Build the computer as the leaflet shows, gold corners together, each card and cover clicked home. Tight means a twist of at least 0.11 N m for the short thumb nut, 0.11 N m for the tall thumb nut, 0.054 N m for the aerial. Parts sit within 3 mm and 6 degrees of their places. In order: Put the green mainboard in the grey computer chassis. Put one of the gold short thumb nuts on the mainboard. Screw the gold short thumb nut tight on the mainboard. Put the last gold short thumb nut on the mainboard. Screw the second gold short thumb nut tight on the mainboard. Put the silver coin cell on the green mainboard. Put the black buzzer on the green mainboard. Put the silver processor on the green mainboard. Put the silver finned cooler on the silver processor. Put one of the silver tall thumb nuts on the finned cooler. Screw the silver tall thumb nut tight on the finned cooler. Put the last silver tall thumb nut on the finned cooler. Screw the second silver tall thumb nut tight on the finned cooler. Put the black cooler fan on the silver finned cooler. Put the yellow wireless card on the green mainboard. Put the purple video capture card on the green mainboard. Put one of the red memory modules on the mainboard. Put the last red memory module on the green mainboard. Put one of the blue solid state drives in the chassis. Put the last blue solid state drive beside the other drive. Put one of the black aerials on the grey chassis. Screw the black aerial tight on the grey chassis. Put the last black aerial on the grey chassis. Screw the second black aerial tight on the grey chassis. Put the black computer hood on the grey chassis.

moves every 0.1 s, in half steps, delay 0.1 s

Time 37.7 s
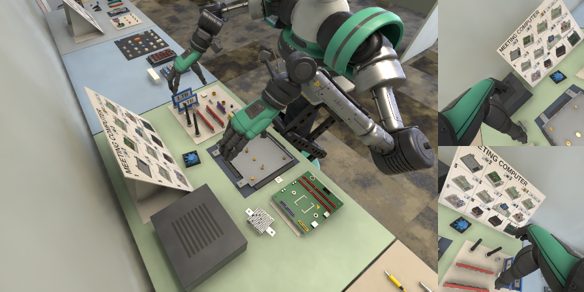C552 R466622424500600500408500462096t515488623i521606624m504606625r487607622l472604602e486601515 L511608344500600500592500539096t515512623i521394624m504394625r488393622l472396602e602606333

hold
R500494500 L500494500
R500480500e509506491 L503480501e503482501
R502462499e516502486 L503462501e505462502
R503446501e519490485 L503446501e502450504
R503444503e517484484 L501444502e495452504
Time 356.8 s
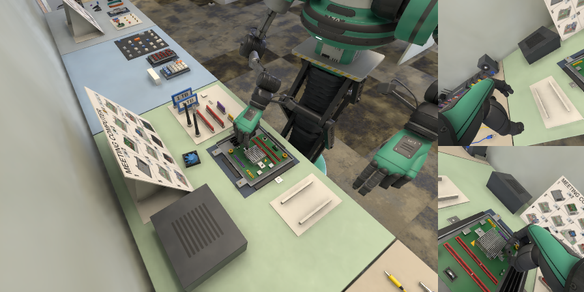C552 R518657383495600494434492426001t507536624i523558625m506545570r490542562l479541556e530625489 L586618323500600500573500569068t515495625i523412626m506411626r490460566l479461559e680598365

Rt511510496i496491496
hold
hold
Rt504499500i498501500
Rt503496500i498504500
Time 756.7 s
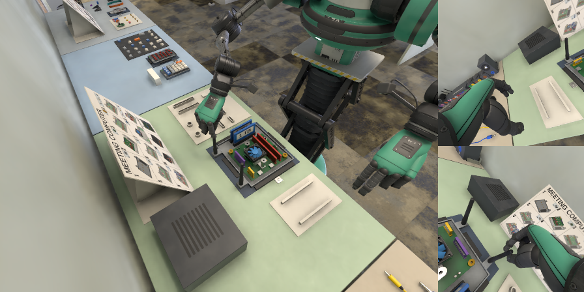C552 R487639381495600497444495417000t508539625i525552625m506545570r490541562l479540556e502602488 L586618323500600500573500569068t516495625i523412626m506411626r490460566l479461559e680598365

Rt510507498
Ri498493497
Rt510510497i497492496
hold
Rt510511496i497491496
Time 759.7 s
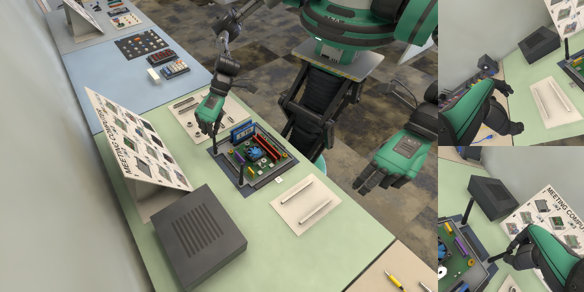C552 R487639381495600497444495417001t517535625i516556626m506545570r490541562l479540556e502602488 L585618323500600500573500569068t516495625i523412626m506411626r490460566l479461559e680598365

Rt496498500i503503500
Rt491501500i508500500
Rt488505500i510496500
Rt492506499i508494499
Rt499508499i502493499
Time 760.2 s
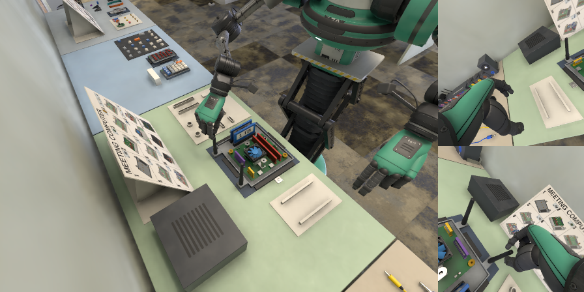C552 R487639380495600497444495417004t510533626i524559626m506545570r490541562l479540556e502602488 L586618323500600500573500569068t515495625i523412626m506411626r490460566l479461559e680598365

Rt506510499i497491498
Rt509511498i494489497
Rt510507499i496493498
hold
Rt510507498i497493497
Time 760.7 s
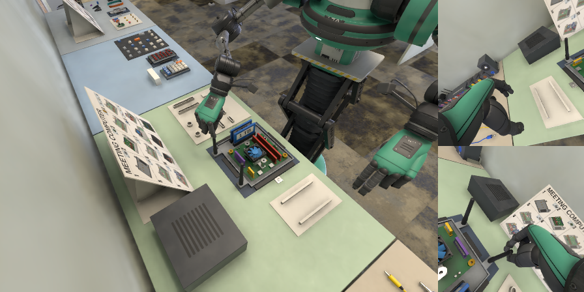C552 R487639381495600497444495417000t508539625i524552626m506545570r490541562l479540556e502602488 L586618323500600500573500569068t516495625i523412626m506411626r490460566l479461559e680598365

Rt510508497
Rt510509497i496492496
Rt510510496
Rt510511496i497491496
Rt509512496i498490496
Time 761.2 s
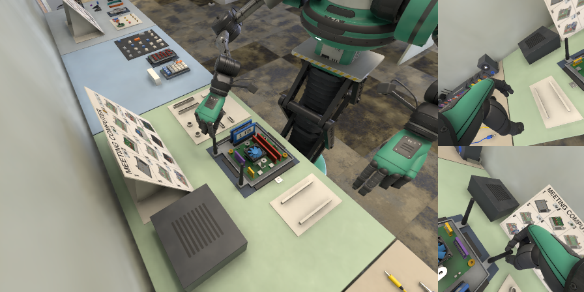C552 R487639381495600497444495417000t511536625i520555626m506545570r490541562l479540556e502602488 L586618323500600500573500569068t515495625i523412626m506411626r490460566l479461559e680598365

hold
Rt504500500i498501500
Rt504497500i499504500
Rt503497500i499505500
Rt499498500i502504500
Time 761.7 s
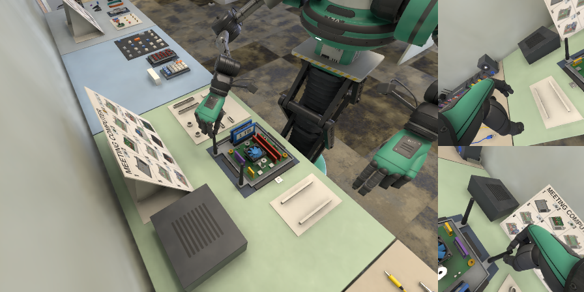C552 R487639381495600497444495417002t517534625i516557626m506545570r490541562l479540556e502602488 L585618323500600500573500569068t516495625i523412626m506411626r490460566l479461559e680598365

R500500500t492500500i506501500
Rt488503500i510497500
Rt489505500i509495500
Rt496507499i505494499
Rt504509499i499492499
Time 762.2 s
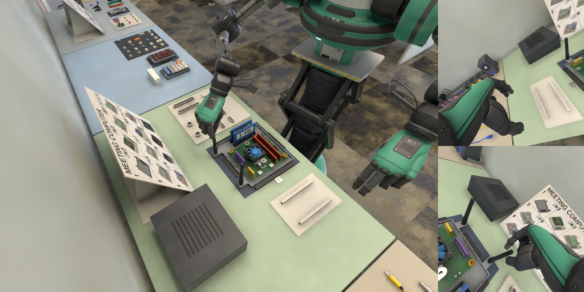C552 R487639381495600497444495417002t507534625i526558626m506545570r490541562l479540556e502602488 L586618323500600500573500569068t515495625i523412626m506411626r490460566l479461559e680598365

Rt509511498i495489497
Rt511507499
Ri496493498
Ri496493497
Rt509508498
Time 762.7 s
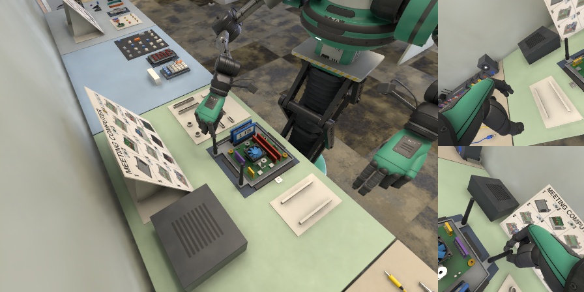C552 R487639381495600497444495417000t509539625i524553626m506545570r490541562l479540556e502602488 L585618323500600500573500569068t515495625i523412626m506411626r490460566l479461559e680598365

Rt510509497i497492496
Ri497491496
Rt510511496i497491496
Ri497490496
hold
